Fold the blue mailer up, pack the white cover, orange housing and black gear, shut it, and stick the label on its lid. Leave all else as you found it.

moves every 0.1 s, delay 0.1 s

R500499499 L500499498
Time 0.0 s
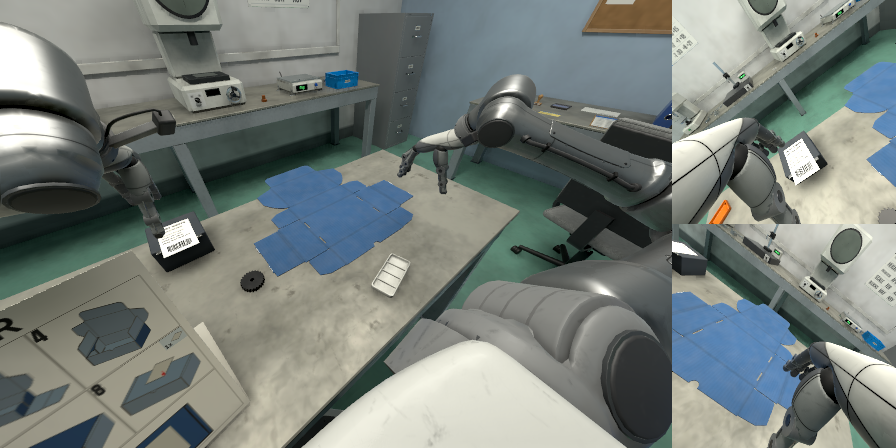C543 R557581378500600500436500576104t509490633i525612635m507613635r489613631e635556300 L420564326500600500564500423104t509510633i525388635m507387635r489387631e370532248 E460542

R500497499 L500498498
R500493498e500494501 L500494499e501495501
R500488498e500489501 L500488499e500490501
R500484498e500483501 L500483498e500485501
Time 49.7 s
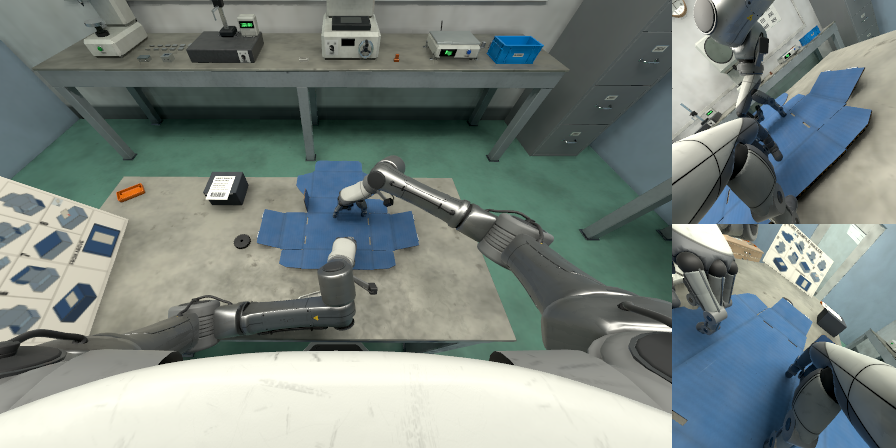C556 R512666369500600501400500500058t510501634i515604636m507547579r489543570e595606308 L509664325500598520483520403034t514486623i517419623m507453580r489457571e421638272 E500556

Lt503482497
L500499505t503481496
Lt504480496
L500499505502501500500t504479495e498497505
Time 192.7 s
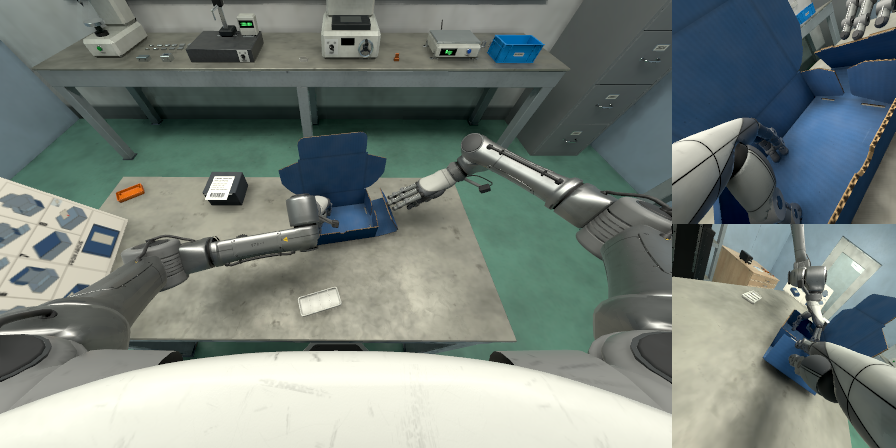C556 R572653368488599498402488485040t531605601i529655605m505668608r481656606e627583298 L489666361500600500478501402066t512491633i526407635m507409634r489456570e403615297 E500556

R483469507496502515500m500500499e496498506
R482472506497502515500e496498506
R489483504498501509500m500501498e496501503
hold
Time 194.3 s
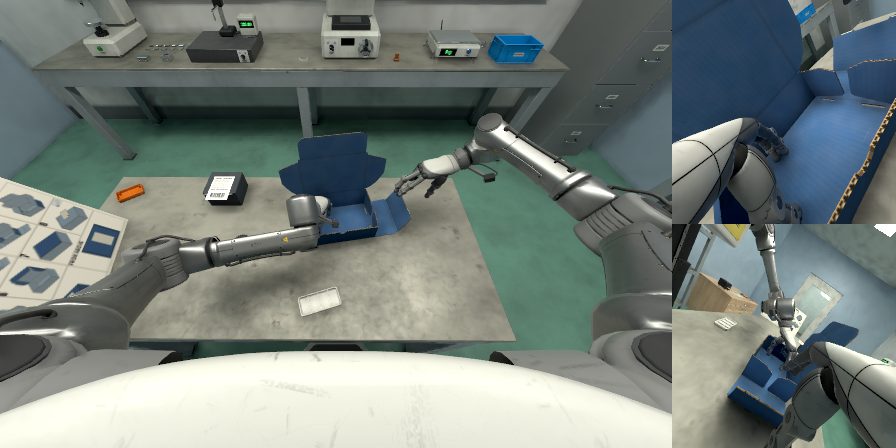C556 R565640371466594494407466489104t509493634i526612635m507614635r489544574e626582299 L489666361500600500478501402066t512491633i526407635m507409634r489456570e403615297 E500556

R497506500500499502500t500503500i500493501m500494500
R495512499500499504500t501506501
R494515499500498505500t501505500i500495500m500495500
R494514499501498505500t501505500i500496500m500495500
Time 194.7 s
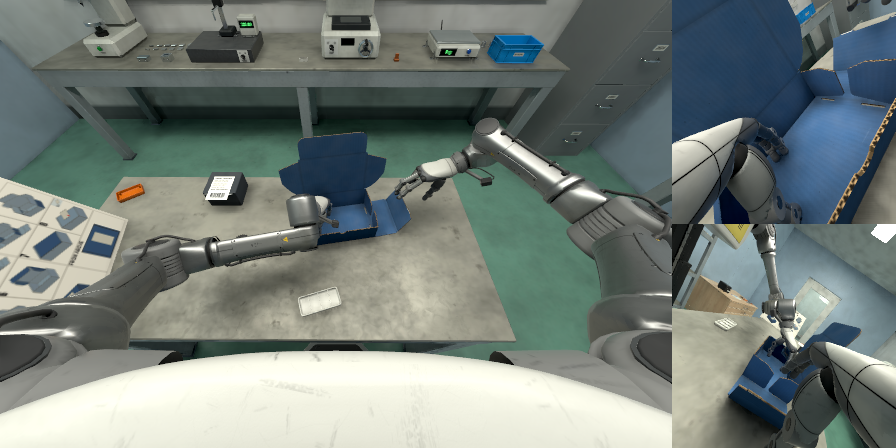C556 R564643370463593494408462488095t510495634i526605636m507608635r489544572e625585299 L489666361500600500478501402066t512491633i526407635m507409634r489456570e403615297 E500556

R494515499500499503500i500496500m500495500
R494515499500500502500t501504500i500496500m500495500
R493515499500500502500t501505500i500496500m500495500
R494515499500500502500t501505500i500496500m500495500
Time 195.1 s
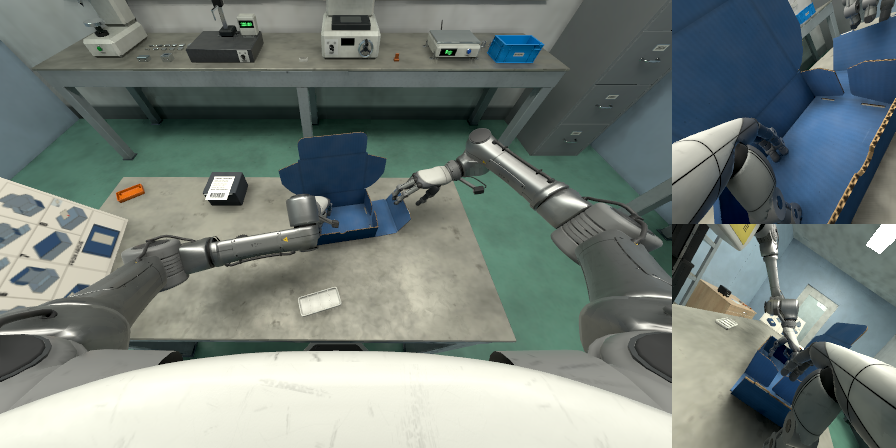C556 R561649370458591494411458486084t510501634i526600636m506602635r489544572e621590300 L489666361500600500478501402066t512491633i526407635m507409634r489456570e403615297 E500556

R494515500499500502500t501505500i500496500m500495500
R493515500499500502500t501505500i500496500m500495500
R494515499500500502500t501505500i500496500m500495500
R494514499500500502500t501505500i500496500m500495500e492506503
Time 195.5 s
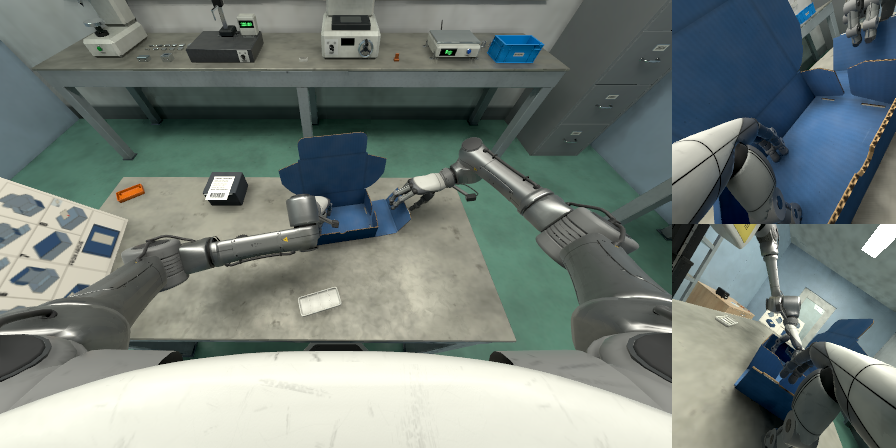C556 R559656369455589493412454486072t511507634i526595636m506595635r489544572e617594300 L489666361500600500478501402066t512491633i526407635m507409634r489456570e403615297 E500556

R496509500t501505500i500496500m500495500
Rt501505500i500496500m500495500
Rt501505500i500496500m500495500
Rt501504500i500496500m500495500
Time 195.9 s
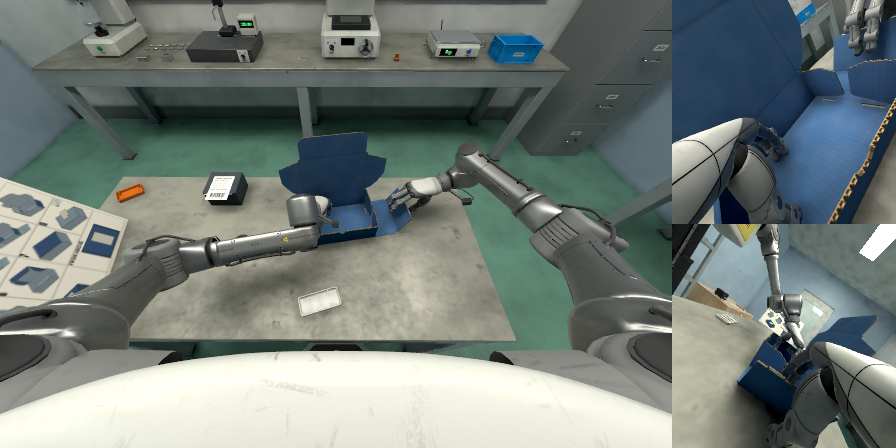C556 R558659369453588493413453486060t512513634i526590636m506589635r489544571e615596301 L489666361500600500478501402066t512491633i526407635m507409634r489456570e403615297 E500556

Rt501504501i500495500m500495500
Rt501504501i500495500m500495500
Rt501504500i500495500m500495500
R499499500500500499500t501504500i500495500m500495500
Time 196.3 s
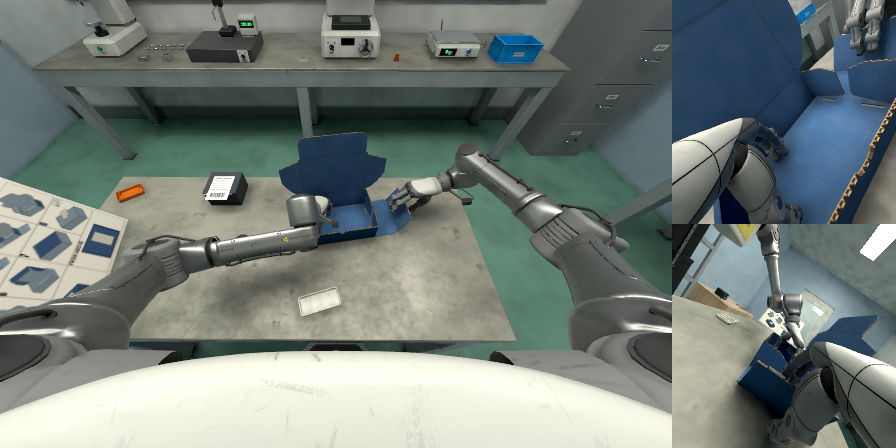C556 R558659369454588493413453486049t513518635i526584636m506583635r489544571e615596301 L489666361500600500478501402066t512491633i526407635m507409634r489456570e403615297 E500556

R495491500501500492500t501504500i500494500m500495500
R490484499502500486500t501504500i500494500m500495500
R487480498503500483500t501504500i500494500m500495500
R485481498503500483500t501505500i500494500m500495500
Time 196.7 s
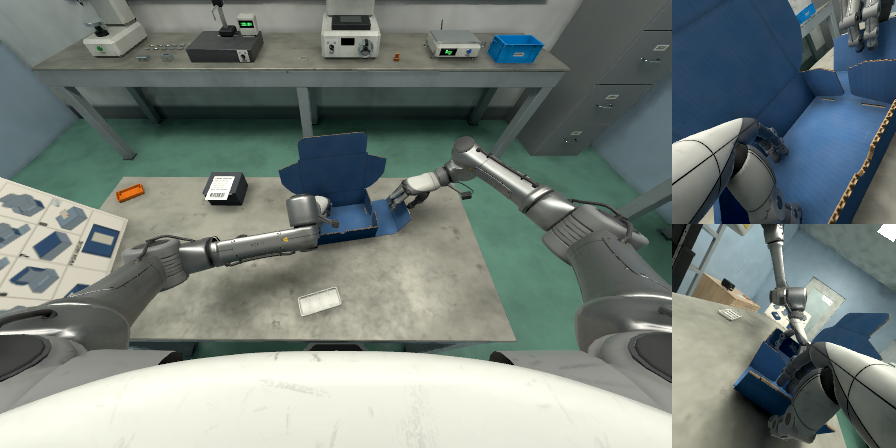C556 R556655369467594495407466485038t514523634i526577636m506577635r489544571e619592301 L489666361500600500478501402066t512491633i526407635m507409634r489456570e403615297 E500556

R484482498503500483500t501504500i500494500m501495500
R483483498503500483500t501505500i500494500m501495500e503475511
R482485498503500483500t500501500i500494500m500495500
R480487498502500483500t500499500i500494500m500495500
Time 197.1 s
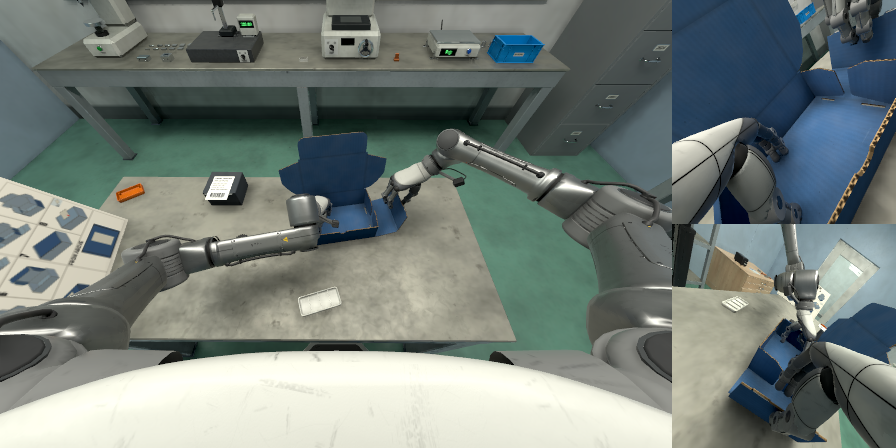C556 R550647368492600499402492484027t515527634i526570636m507570636r489544571e622582303 L489666361500600500478501402066t512491633i526407635m507409634r489456570e403615297 E500556

R480489497502500483500i500494500m500495500
R479490497503500483500i500494500m500495500
R479491497503500483500i500493500m500494500
R479492497503500483500i500493500m500494500
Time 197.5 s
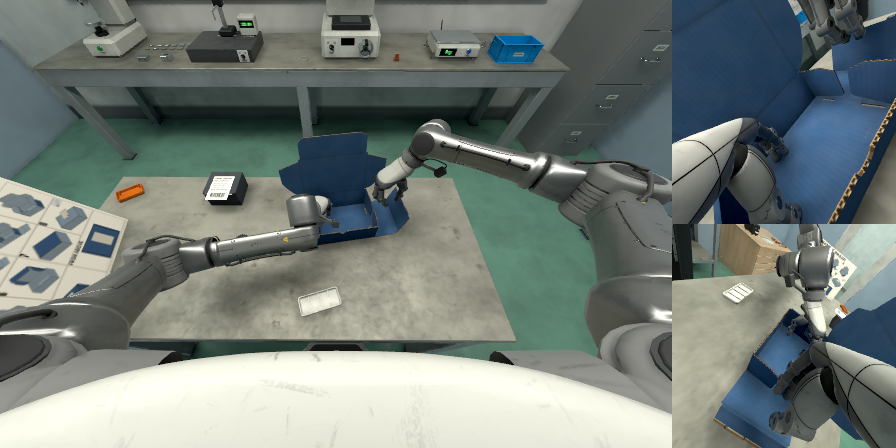C556 R543643367518598503403518485021t514526634i526563636m507564636r489544571e618575310 L489666361500600500478501402066t512491633i526407635m507409634r489456570e403615297 E500556

R478494498503500483500i500493500m500494500
R477497498503500483500m500494500
R477499497503500483500t501508499i499496498m500497499
R478500497503500482500t502523494i497490495m499492495r500500498
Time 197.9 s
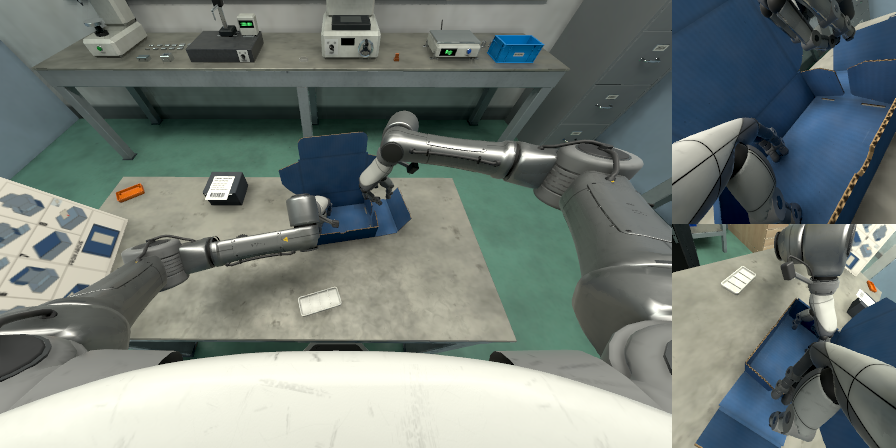C556 R535640366542590507411543486014t514526634i526555636m507557636r489544571e608571319 L489666361500600500478501402066t512491633i526407635m507409634r489456570e403615297 E500556

R478500497503500482500t501505500i500501500m500499500r500499500
R479499497502500484500t500502501i501503501m500500501r500500501
R487499498501500490500t500498503r500500501
R495500500t500503501
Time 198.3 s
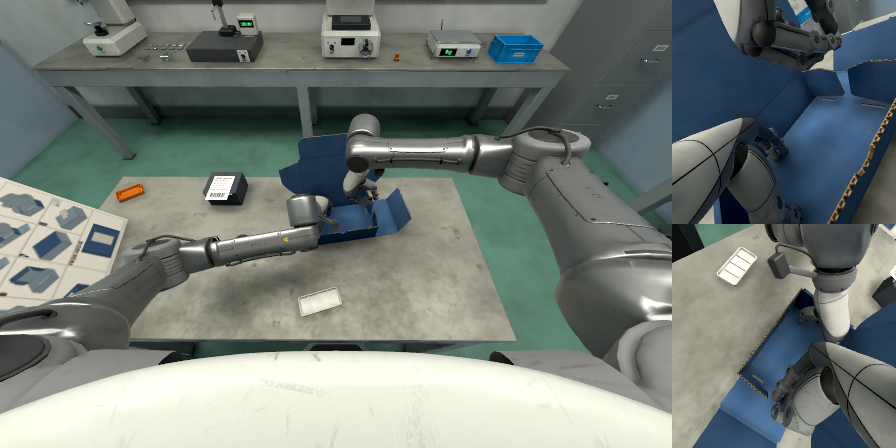C556 R527640364563577509424564488003t516535634i525554635m507554635r489543572e592569327 L489666361501600500478501402066t512491633i526407635m507409634r489456570e403615297 E500556

Rt501506500e499497501
Rt501507500
Rt501506500
Rt501505500
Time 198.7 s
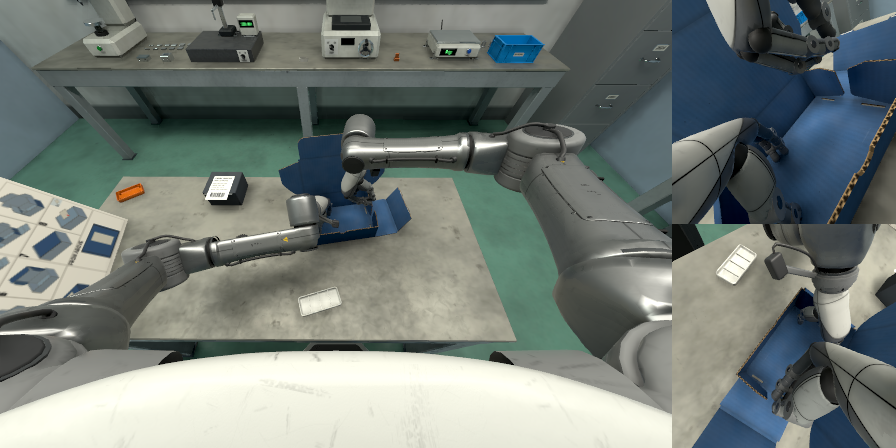C556 R527640364564576510424565488000t517542635i525554635m507555635r489543572e590568329 L489666361500600500478501402066t512491633i526407635m507409634r489456570e403615297 E500556

Rt501514495i498494498m499494497r500500499
Rt504530486i496486494m499486492r500500497
Rt506542474i494478489m498480487r500500497
Rt506540475r500500497
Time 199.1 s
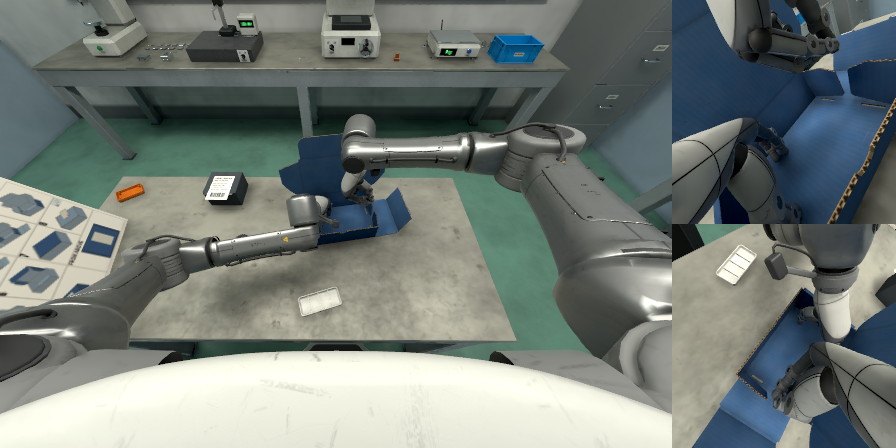C556 R527640364564576510424564488000t518548633i525556636m505548631r489543570e590568328 L489666361500600500478501402066t512491633i526407635m507409634r489456570e403615297 E500556

R500501501t505536477i493476488m499491494r500500497
Rt504533478m500498499r500500497
R500501501t503525486i494480491m500504504r500500497
Rt502523487i493482491r500501497
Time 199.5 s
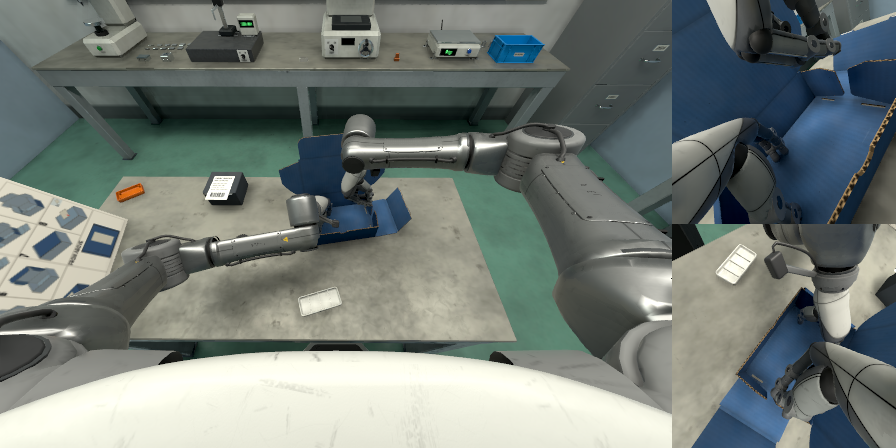C556 R527640365564576510424564488000t519553631i528557636m505537625r489543566e590568328 L489666361500600500478501402066t512491633i526407635m507409634r489456570e403615297 E500556

Rt502521489i494483492m501504503
Rt501513494i494488495m501506504
Rt501514493i492489496m501503502r500501500
Rt501516492i493486494m500502501r500501500
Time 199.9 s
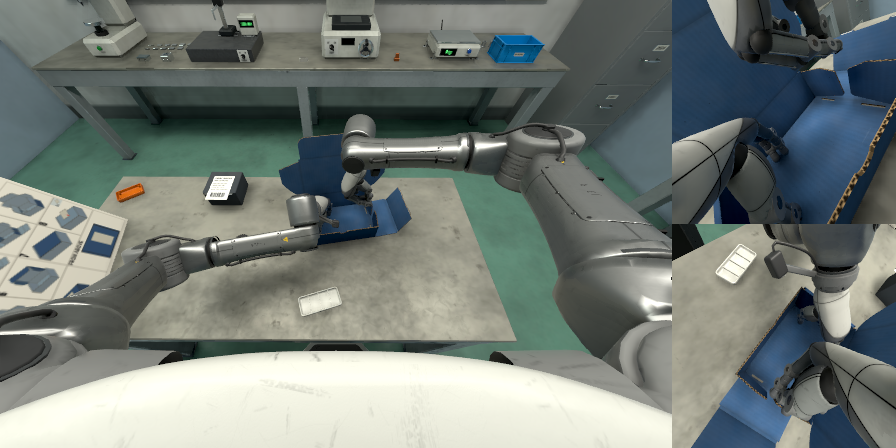C556 R527640365564576510424564488000t520555631i529557636m505542628r489544563e590568328 L489666361500600500478501402066t512491633i526407635m507409634r489456570e403615297 E500556

Rt502520489i493481492m500499499
Rt501518490i494482492m500501500
Rt503526484i491478490m500496498r500500499
Rt503526483i491478489m499496497
Rt503527482i491477489r500501498
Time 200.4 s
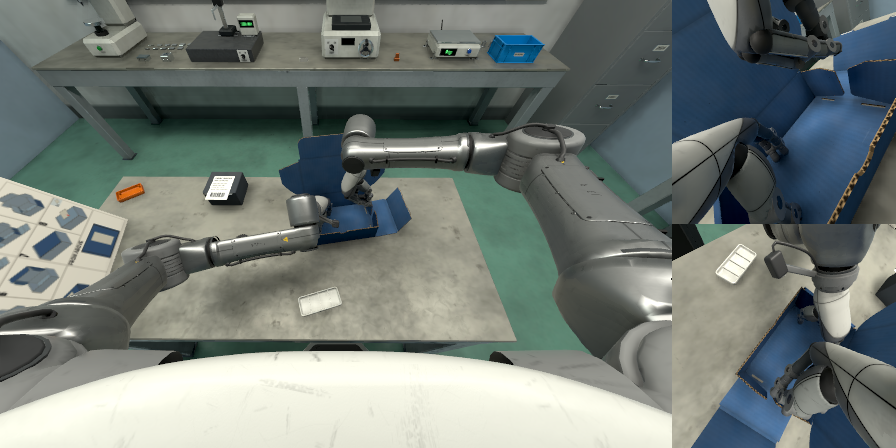C556 R527640365564576510424564488000t520557630i529557636m505540627r489545563e590568328 L489666361500600500478501402066t512491633i526407635m507409634r489456570e403615297 E500556

Rt501519489i492481492m500501501
Rt501518490m500502502
Rt501516491i493482492m500503502r500500501
Rt500510495i493485494m501504503r500499501
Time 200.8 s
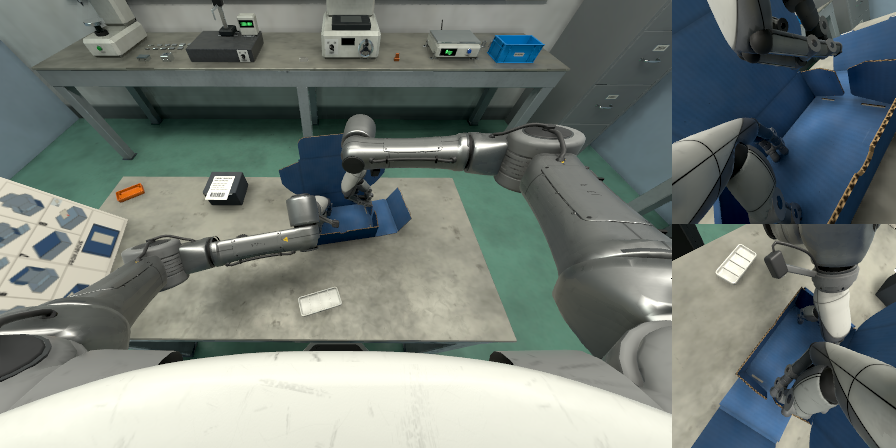C556 R527640365564576510424564488000t520557630i529558637m505541628r489546561e590568328 L489666361500600500478501402066t512491633i526407635m507409634r489456570e403615297 E500556

Rt500510495i493486494r500499502
Rt503527483i491477489m499495496r500499500
Rt501516492i494482492m500499499
Rt500512494i495483493m500502500r500500501
Rt500511494r500500501
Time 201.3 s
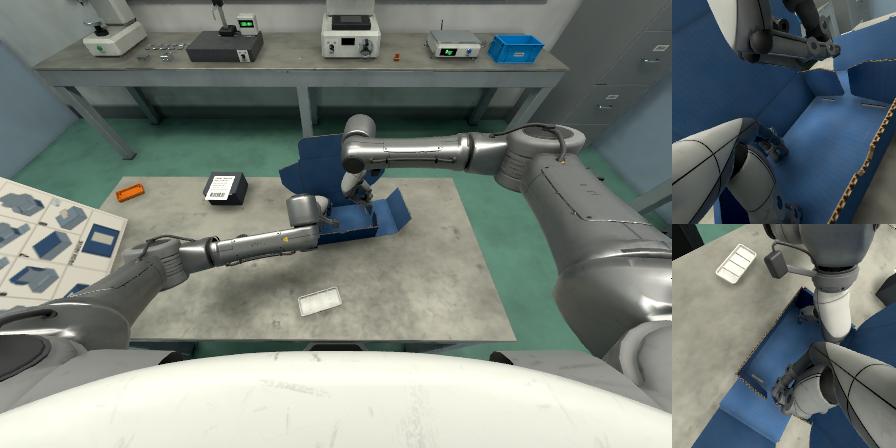C556 R527640365564576510424564488000t520557630i527559637m505542628r489545563e590568328 L489666361500600500478501402066t512491633i526407635m507409634r489456570e403615297 E500556

Rt500513493i495482493m500501501
Rt502523486i492477490m499495497
Rt503526484i492476489m499494496r500501499
Rt502520488i492480491m500498498
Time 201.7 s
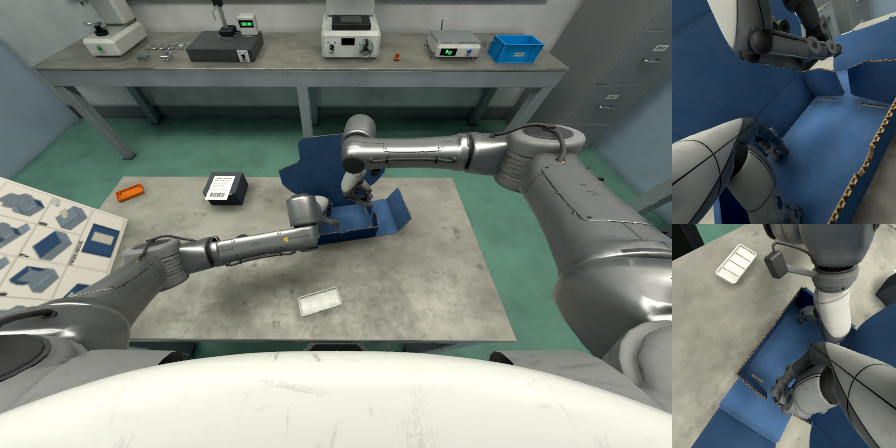C556 R527640365564576510424564488000t520557630i529558637m505542628r489545563e590568328 L489666361500600500478501402066t512491633i526407635m507409634r489456570e403615297 E500556

Rt501516491i493482492m500501501
Rt501518489i492481491m500500501
Rt503526483i489480490m499495497r500500499
R504499501500500503500t502522486i491481491m500496497
